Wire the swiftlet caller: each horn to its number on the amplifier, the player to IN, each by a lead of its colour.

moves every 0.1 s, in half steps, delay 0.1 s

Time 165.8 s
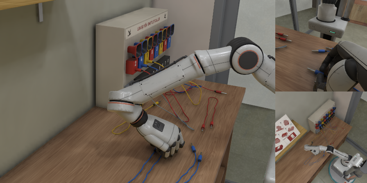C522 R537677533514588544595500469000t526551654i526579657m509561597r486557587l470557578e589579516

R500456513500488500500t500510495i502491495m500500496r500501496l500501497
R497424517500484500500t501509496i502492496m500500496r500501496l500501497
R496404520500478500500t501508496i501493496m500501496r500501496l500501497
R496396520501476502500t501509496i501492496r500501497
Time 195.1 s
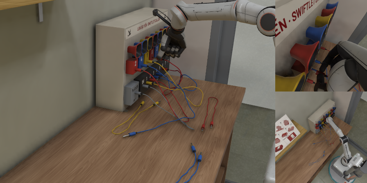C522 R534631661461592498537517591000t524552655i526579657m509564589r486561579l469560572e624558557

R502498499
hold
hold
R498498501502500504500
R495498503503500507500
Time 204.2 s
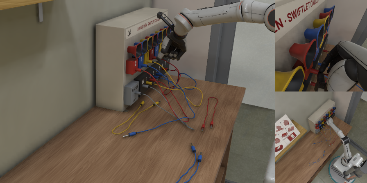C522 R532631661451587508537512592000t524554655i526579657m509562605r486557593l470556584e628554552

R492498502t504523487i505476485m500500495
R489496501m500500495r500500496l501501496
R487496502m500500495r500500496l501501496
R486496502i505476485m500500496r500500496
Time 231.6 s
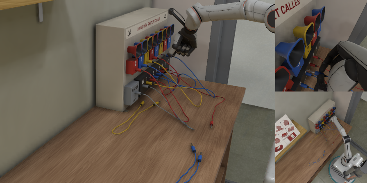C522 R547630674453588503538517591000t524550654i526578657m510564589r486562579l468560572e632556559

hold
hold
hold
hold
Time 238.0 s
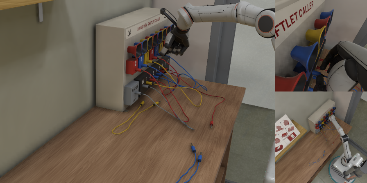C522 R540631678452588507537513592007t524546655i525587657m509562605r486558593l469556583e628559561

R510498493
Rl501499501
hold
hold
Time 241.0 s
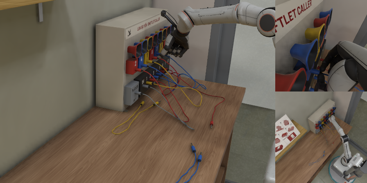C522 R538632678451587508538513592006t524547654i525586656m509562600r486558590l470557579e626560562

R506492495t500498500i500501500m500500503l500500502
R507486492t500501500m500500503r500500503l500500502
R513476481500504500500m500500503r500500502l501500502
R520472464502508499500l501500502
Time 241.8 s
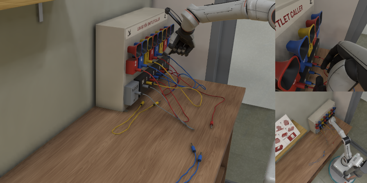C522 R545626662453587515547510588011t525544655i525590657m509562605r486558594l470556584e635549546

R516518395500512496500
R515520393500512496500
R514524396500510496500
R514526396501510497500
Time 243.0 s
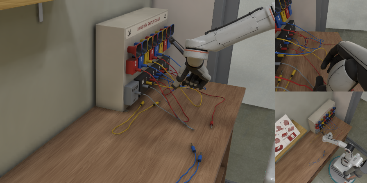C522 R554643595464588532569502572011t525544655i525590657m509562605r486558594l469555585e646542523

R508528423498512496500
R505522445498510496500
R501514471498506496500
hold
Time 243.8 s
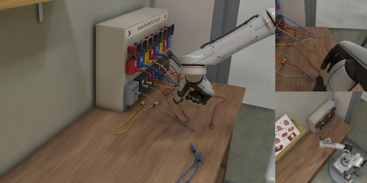C522 R556649580469588535575500566011t525544655i525590657m509562605r486558594l469555585e642543521

hold
R501500502
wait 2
R503498501
hold
B500496500
B501484500
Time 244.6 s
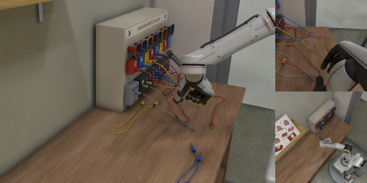C522 R556649581469588535575500566011t525544655i525590657m509562605r486558594l469555585e642543522

B502469500
B503455500
B503448500
B502447500
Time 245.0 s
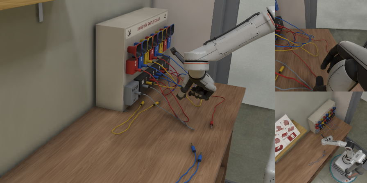C522 R562649598469588535575500566011t525544655i525590657m509562605r486558594l469555585e649543538

B502453500
B502465500
B501480500
hold
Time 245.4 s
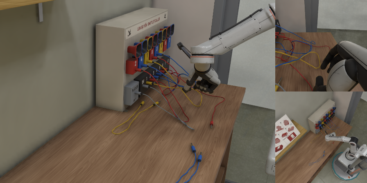C522 R569649613469588535575500566011t525544655i525590657m509562605r486558594l469555585e655543553

hold
hold
hold
hold
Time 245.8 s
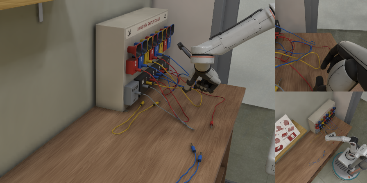C522 R569649612469588535575500566011t525544655i525590657m509562605r486558594l469555585e655543553

R499502480500506500500
R496506455500512500500
R492510426500516500500
R490514409500516500500
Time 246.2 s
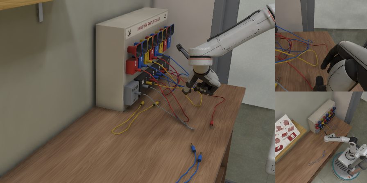C522 R568650603472588538580500560011t525544655i525590657m509562605r486558594l469555585e651544551

R488516400500516500500
R489516399498516501500
R489516399497514499500
R489516399497514499500
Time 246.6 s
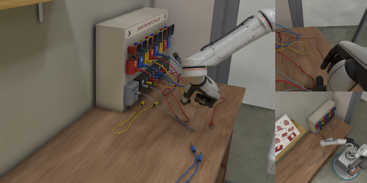C522 R565653581477588542587499550011t525544655i525590657m509562605r486558594l469555585e642547546

R488518397496514502500
R489518399496512502500
R488518397497512499500
R489518399497514499500
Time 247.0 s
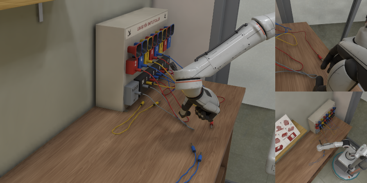C522 R563657558481588544591499540011t525544655i525590657m509562605r486558594l469555585e632552538

R490518401496514502500
R489518399496514502500
R488520401498514501500
R489522408498514501500
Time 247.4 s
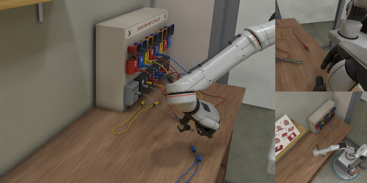C522 R560661536486588546596500530011t525544655i525590657m509562605r486558594l469555585e623560529

R492524426496512500500
R495520452496510502500
R498512477498506501500
hold
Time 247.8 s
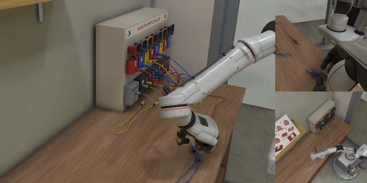C522 R559666524490588547598499522011t525544655i525590657m509562605r486558594l469555585e618567523

hold
hold
R507510514494504501500
R513524527491508500500
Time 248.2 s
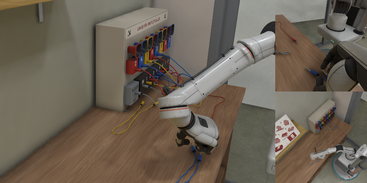C522 R560667525490589545598500521011t525544655i525590657m509562605r486558594l469555585e618566524

R516534532488508499500
R516538530490506498500
R511536519493504499500
R503530507
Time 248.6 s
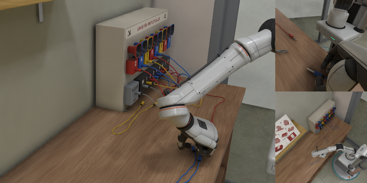C522 R562675530493592540599500516011t525544655i525590657m509562605r486558594l469555585e617566528

R501516502
R503504501
hold
hold
R503498501t499504500i500495500
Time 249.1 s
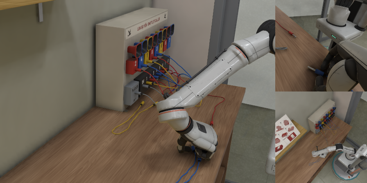C522 R562678530493592539599500516011t525544655i525590656m509562605r486558594l469555585e616566528

R503496501502500499500
Rt500504500i501495500
Rt500503500i500495500
Rt500503500i500495500
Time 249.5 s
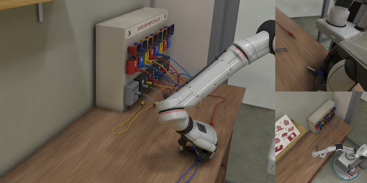C522 R563677530494591540599500516003t524548655i525584657m509562605r486558594l469555585e616567528

Rt500503500i500495500
Rt500504500i501495500
Rt500500499i500499499
Rt501503497i501497497m500500498r500500498l501501498
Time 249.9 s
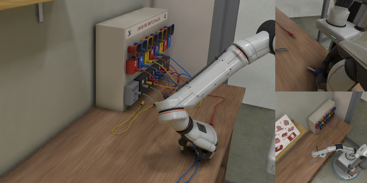C522 R563677530494591540599500516000t524550655i526580657m509562605r486558594l469555585e616566528

Rt501506496i501494496m500499495r500500496l501501496
Ri501494497r500500496
Rt501506498i501494498m500500495r500500496l501501496
R498496501501498502500t501508497i501493497m500500495r500500496l501501497
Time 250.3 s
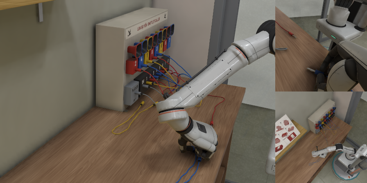C522 R562677530494591540599500516000t525551654i526579656m509561600r486558589l470557580e616567528

R484482499t501511496i502490495m500500496r500501496l501501497
R467466500500496500500t501511495i502489494m500500496r500501496l500501497
R448448507498492501500t501508497i502492496m500500496r500501496l500501497
R434436516499490503500t501509496i501490495m500500496r499501496l500501497
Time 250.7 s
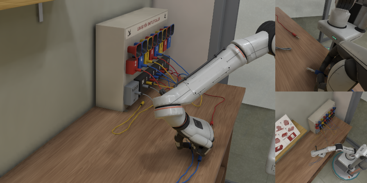C522 R555671531492592539598500520000t524552654i526579656m509561594r486558584l470558576e615568528

R432428526501488502500t502511496i502489495m500501496r499501496l500501497
R438428538501488502500t501512495i502488494
R446428550502486504500t502512495m500502498r500502498
R452430563502486504500t502512494l500500499
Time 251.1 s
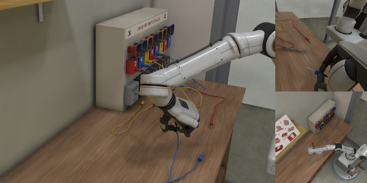C522 R541655538487592537596502529000t524552654i526579657m509563590r486560580l469559573e613569531

R464434573502486504500
R473438582500486504500
R482440588500484504500
R489444594502484504500
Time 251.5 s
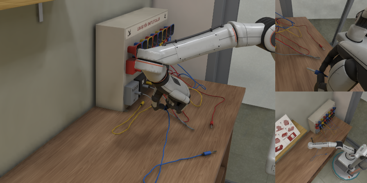C522 R533642555481592534592504539000t524552654i526579657m509564589r486561580l469559572e616564538

R497450597502486504500
R503452598502488504500
R510456599501488502500
R514460600501488502500
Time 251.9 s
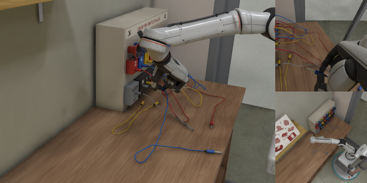C522 R533632576476592532587506548000t524552654i526579657m509564589r486561580l469559572e623557546

R520462601501488502500
R522462602501488502500
R526466601501488502500
R530468601501488502500
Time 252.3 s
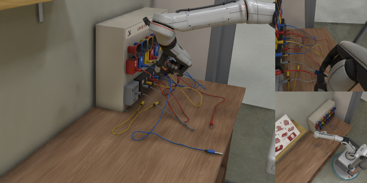C522 R536624598472592528582508556000t524552654i526579657m509564589r486561580l469559572e632551552

R533468602502488504500
R533470602502488504500
R536472598501488502500
R538474599501488502500
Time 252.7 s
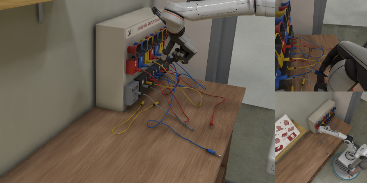C522 R543618619468592525576509564000t524552654i526579657m509564589r486561580l469559572e641547558

R540476598501490502500
R542476597502490504500
R544478597504490505500
R546478596504490505500
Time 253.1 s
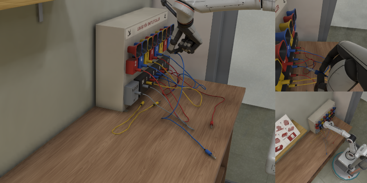C522 R551614641464591522570511571000t524552654i526579657m509564589r486561580l469559572e649545561

R546480596503490505500
R550482596503490505500
R553482597504488505500
R552482595504488505500
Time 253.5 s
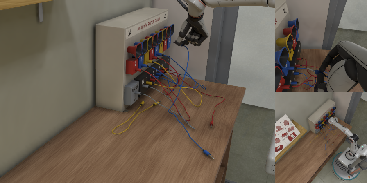C522 R560610662459589519563513577000t524552654i526579657m509564589r486561580l469559572e655544564

R551486593503490505500
R554486594502490504500
R556490593502488504500
R557494592502488504500
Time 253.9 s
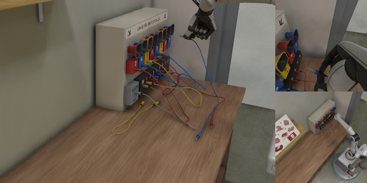C522 R571607682455588514555514582000t524552654i526579657m509564589r486561580l469559572e657544569

R558500594501486502500
R556508590499484498500
R550526587497484495500
R536546580495484494500
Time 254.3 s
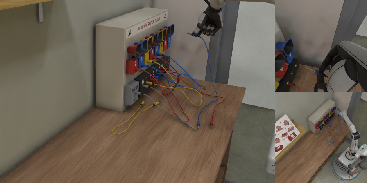C522 R583610701455589507545516588000t524552654i526579657m509564589r486561580l469559572e657547579

R511572561495484494500
R487588537497488495500
R465594519501492497500
R452594507
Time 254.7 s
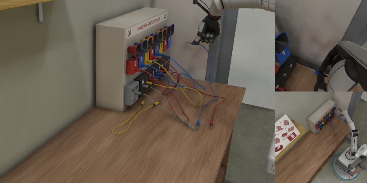C522 R581628711459591499536518592000t524552654i526579657m509564589r486561580l469559572e652553591

R447592501501498502500
R445588500
R443588501
R443582501
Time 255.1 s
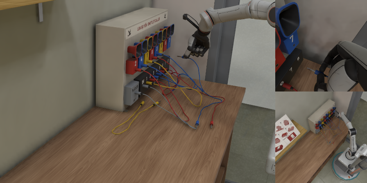C522 R569647712459591498535518592000t524552654i526579657m509564589r486561580l469559572e644560597

R453566500
R467548500
R482524500
Rt502510496i502489494
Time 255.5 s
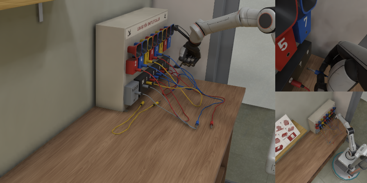C522 R562659713459591498535518592000t524552654i526579657m509564589r486561580l469559572e639565601

Rt502511495i502488493
Rt502507497i502492495m500501499r499501499
Rt501504498i501494496
hold
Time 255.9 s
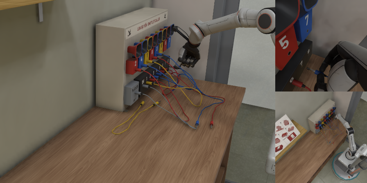C522 R561658713458591498535518592000t525552655i526579657m509565588r485561579l469559572e639565601

R500496496i501494497
Ri501495497
hold
hold
